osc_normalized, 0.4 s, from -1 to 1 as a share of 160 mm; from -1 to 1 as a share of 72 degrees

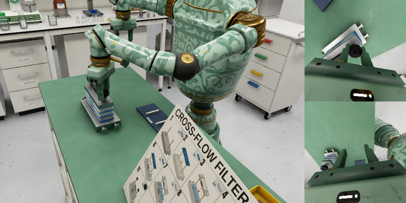R 366 -189 217, 0 0 -100, -100 -4 0, 53. L 571 82 136, 0 1 -100, 76 66 0, 32. Base. Camera 819 850 591, -44 -74 -52, -87 49 3

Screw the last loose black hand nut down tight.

[0.000, 0.000, 0.000, 0.000, 0.000, 0.000, 0.03, -0.002, 0.000, 0.003, -0.003, 0.002, -0.233, 0.14, 0.000, 0.000, 0.000]
